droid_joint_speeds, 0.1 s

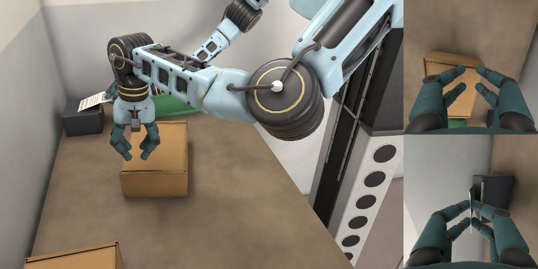R joints 19 30 -53 62 -97 -31 -35, 613 -238 103, 98 10 -14, -14 -1 -99, 0, tips 18 -7 130, 19 5 130, -19 6 130, -19 -6 130. L joints 39 24 -54 87 41 -91 -127, 495 118 142, 9 -1 -100, 99 12 9, 17, tips 18 17 131, 19 -17 131, -19 -16 131, -19 16 131. Torso joints 819. Base. Camera 393 693 554, -7 -83 -55, -100 8 -1

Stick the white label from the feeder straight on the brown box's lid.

[-0.62, 0.06, 0.34, 1.00, 0.76, -0.18, -1.24, 1.00, 0.000, 0.000, 0.000, 0.000, 0.000, 0.000, 0.000, 0.000, 0.000, 0.000, 0.000, 0.000, 0.00, 0.00, 0.00, 0.00, 0.00, 0.00, 0.00, 0.84, 0.000, 0.000, 0.000, 0.000, 0.000, 0.000, 0.000, 0.000, 0.000, 0.000, 0.000, 0.000, 0.000, 0.000, 0.000, 0.00]
